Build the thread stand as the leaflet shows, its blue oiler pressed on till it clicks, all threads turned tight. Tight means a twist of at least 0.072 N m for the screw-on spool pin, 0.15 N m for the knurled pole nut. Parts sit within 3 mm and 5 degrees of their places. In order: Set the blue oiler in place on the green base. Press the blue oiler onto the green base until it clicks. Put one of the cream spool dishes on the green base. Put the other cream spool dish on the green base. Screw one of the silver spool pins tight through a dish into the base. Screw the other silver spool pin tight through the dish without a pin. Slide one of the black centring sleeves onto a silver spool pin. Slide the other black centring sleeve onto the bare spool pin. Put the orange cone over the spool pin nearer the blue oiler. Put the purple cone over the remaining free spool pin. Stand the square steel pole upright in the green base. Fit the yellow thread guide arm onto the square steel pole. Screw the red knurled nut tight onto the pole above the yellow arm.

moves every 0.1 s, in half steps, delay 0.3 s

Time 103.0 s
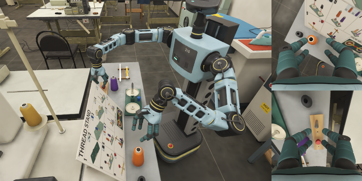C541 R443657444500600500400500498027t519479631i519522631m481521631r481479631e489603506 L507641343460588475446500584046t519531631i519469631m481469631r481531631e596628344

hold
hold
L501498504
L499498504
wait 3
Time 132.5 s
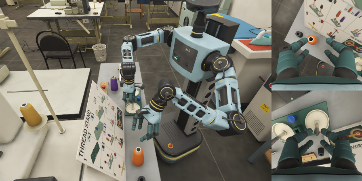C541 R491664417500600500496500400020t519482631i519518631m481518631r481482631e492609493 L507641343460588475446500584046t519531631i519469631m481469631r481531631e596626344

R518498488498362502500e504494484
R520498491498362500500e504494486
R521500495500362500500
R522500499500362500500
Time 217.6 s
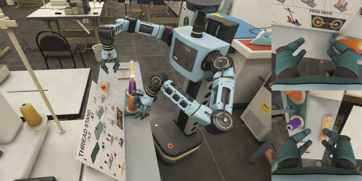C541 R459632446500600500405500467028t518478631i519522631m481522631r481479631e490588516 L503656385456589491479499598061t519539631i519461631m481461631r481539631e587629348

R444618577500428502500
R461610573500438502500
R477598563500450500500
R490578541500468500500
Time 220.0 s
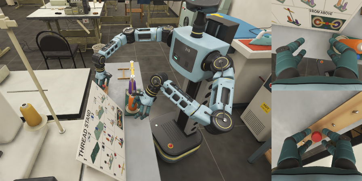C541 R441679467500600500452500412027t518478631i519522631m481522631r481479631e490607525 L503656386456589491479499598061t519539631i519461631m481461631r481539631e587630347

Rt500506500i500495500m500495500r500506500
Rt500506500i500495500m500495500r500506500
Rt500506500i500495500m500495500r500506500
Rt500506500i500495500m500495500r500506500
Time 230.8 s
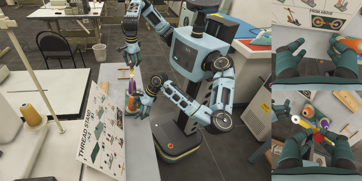C541 R496613435502600501440500580022t518480631i519519631m481520631r481481631e509552510 L503656385456589491479499598061t519539631i519461631m481461631r481539631e587630348

R501500504496408501500i500499500m500499501
R501500504496376501500i500497499m500497500e472530510
R501500504498364500500
R502498502498362500500i500497500e476530501
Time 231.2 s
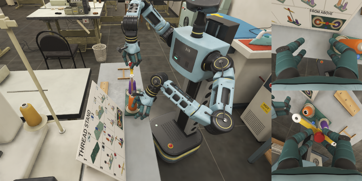C541 R496613435501600500417501556023t518482631i519522631m481521631r481481631e507554511 L503656385456589491479499598061t519539631i519461631m481461631r481539631e587630348

R502498500500360500500
R502498500500360500500m500499500e478528497
R502500502500360500500
R502500502498362500500e480528499
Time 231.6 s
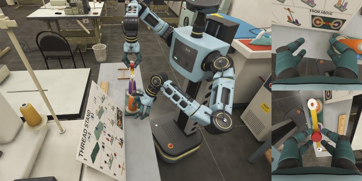C541 R496613435501600500401501486020t519482631i519519631m481519631r481482631e503560512 L503656385456589491479499598061t519539631i519461631m481461631r481539631e587630348

R502500502498362500500
R502500502500362500500e484526496
R502500502500360500500
R502500502500360500500e487524494
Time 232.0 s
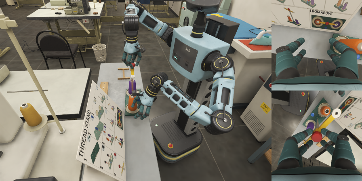C541 R496613436500600500455500411020t519482631i519518631m481518631r481482631e499565512 L503656385456589491479499598061t519539631i519461631m481461631r481539631e587629348

R502498500500360500500
R502498502500360500500
R502500502500360500500e489524494
R502500502500362500500
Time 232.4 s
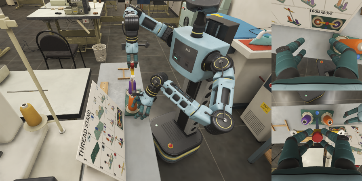C541 R496613435500600501537501407020t519482631i519518631m481518631r481482631e497569511 L503656385456589491479499598061t519539631i519461631m481461631r481539631e587630348

R502500502498362500500
R502500502498360500500e490522497
R502500502498360502500
R502498502500360502500
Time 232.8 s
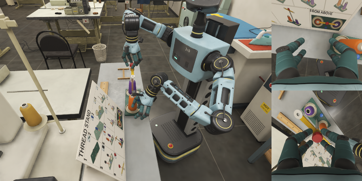C541 R496613436500600500590500456020t519482631i519518631m481518631r481482631e494574510 L503656385456589491479499598061t519539631i519461631m481461631r481539631e587630348

R502500502500362502500e493520493
R502500500500360500500
R502500500500360500500t500505500i500495500m500496500r500504500e495516493
R502498502500360500500
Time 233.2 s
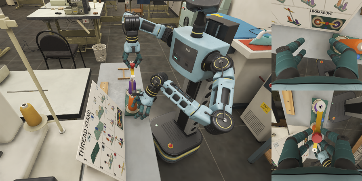C541 R496613436500600500592500539020t519482631i519518631m481518631r481482631e493577510 L503656385456589491479499598061t519539631i519461631m481461631r481539631e587630348

R502498502500368500500i500495500m500496500r500505500
R502500502498408500500t500505500i500495500m500496500r500505500
R502500502t500505500i500495500m500496500r500505500
Ri500495500m500496500r500505500
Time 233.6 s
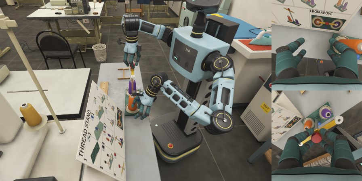C541 R495613435500600500532500595011t519487631i519514631m481515631r481485631e492581509 L503656385456589491479499598061t519539631i519461631m481461631r481539631e587630348

R502498502500496502500t500501500i500499500m500499500r500501500
Rt500504498i500493497m500494497r500506497
Rt500507496i500487493m500488494r500512494
R502500502500508500500t500510495i500483492m500484493r500516493
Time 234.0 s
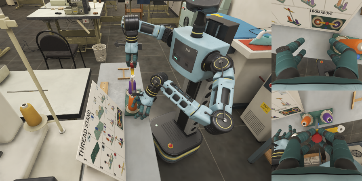C541 R496613436500600499512501599005t519490631i519511632m481513631r481488631e492582509 L503656385456589491479499598061t519539631i519461631m481461631r481539631e587630348

R502500502500548500500r500515493e504488503
R502498502500592500500
R502498502500624500500i500487494
R502498502500636500500e506480503
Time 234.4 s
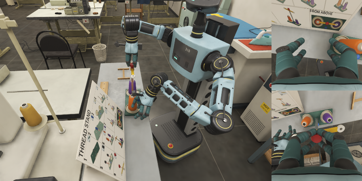C541 R495614435500600500520500598000t519493629i519507630m481510630r481490630e492581509 L503656385456589491479499598061t519539631i519461631m481461631r481539631e587630348

R502498502500640500500
R502498502500640500500
R502498502500640500500e508480503
R502498502500640500500
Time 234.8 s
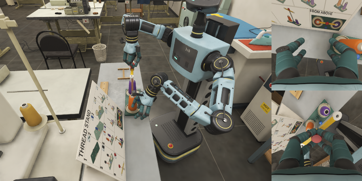C541 R495613435499600500583501555000t519493629i519507630m481509630r481490630e493578510 L503656385456589491479499598061t519539631i519461631m481461631r481539631e587629348

R502498502500640500500e512474502
R502498502500640500500
R502498502500640500500e512474502
R502498502500640498500
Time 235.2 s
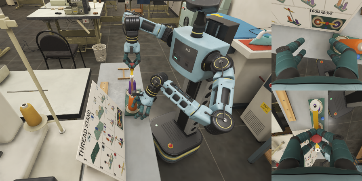C541 R496614435499600500593501464000t519493629i519507630m481509630r481490630e494574510 L503656385456589491479499598061t519539631i519461631m481461631r481539631e587630348

R502498502500640498500
R502498502500640500500e512476502
R502498502500640500500
R502498502500640500500e516472502
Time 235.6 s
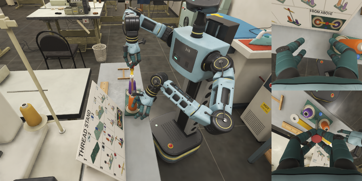C541 R496614436500600501544501410000t519493629i519507630m481509630r481490630e496570511 L503656385456589491479499598061t519539631i519461631m481461631r481539631e587630348

R502498502500640500500
R500498502500638500500e518472501
R502498502500638500500
R502498502500640500500
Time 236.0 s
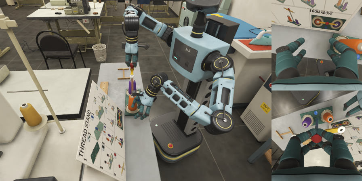C541 R496614435500600501461501408000t519493629i519507630m481509630r481490630e499566511 L503656385456589491479499598061t519539631i519461631m481461631r481539631e587630348

R502498502500640500500e520472499
R502498502500640500500
R502498502500640500500e525468497
R502498502500640500500
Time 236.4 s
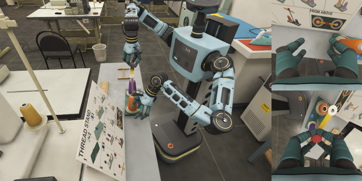C541 R495614435501600500405501468000t519493629i519507630m481509630r481490630e502561512 L503656385456589491479499598061t519539631i519461631m481461631r481539631e587630348

R502498502500640500500e527468496
R502498502500632500500
R502498502500592500500
hold
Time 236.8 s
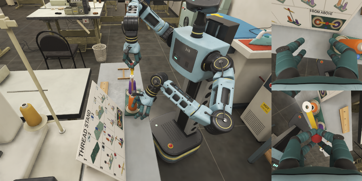C541 R496614435501600500413501550000t519493629i519507630m481509630r481490630e506556511 L503656385456589491479499598061t519539631i519461631m481461631r481539631e587630348

R502498502500514500500
hold
hold
hold
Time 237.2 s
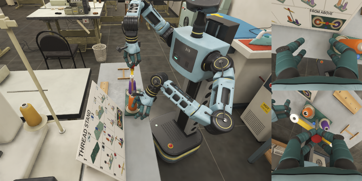C541 R496614435501600499440501580000t519493629i519507630m481509630r481490630e508553511 L503656385456589491479499598061t519539631i519461631m481461631r481539631e587630348

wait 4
R503496505t500506498i500489495m500489495r500512495
Rt500499500i500498498m500497498r500504498
Rt499492501i500507500m500505500r500495500
Rt499489501i500511501m500508501r500492501
Rt499489501i500512501m500509501r500492500
Rt500492501m500506501r500493501
